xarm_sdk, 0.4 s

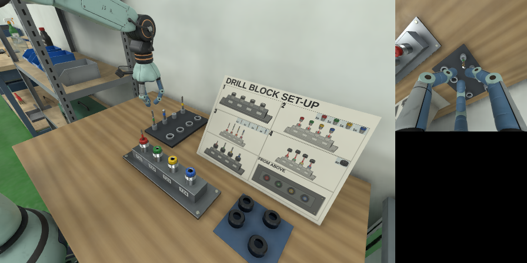R 484 41 150, -1 0 -100, 91 40 -1, 19, tips 0 -18 147, 15 9 147, -15 9 147. Base. Camera 107 -513 481, 62 51 -59, 65 -76 1
arm.set_servo_cartesian([483.8, 40.9, 149.9, -179.3, -0.1, 113.9])
arm.set_gripper_position(114)
arm.move_thumb(0.0, -17.6, 146.8)
arm.move_index(15.0, 8.6, 146.7)
arm.move_middle(-15.4, 8.6, 146.5)
base.move(0.0, 0.0, 0.0)

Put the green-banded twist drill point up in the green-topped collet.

arm.set_servo_cartesian([488.6, 45.2, 133.3, -179.8, -0.2, 113.9])
arm.set_gripper_position(115)
arm.move_thumb(0.0, -18.0, 146.7)
arm.move_index(15.0, 8.4, 146.6)
arm.move_middle(-16.2, 9.3, 146.6)
base.move(0.1, 0.0, 0.0)
